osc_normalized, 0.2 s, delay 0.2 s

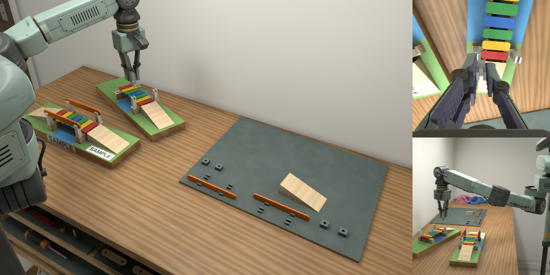R 767 144 164, 0 -1 -100, 95 -30 0, 11. Base. Camera -32 -551 693, 71 38 -60, 49 -87 2

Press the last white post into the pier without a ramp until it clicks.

[0.053, 0.185, -0.044, 0.001, 0.004, -0.037, 0.99, 0.000, 0.000, 0.000]
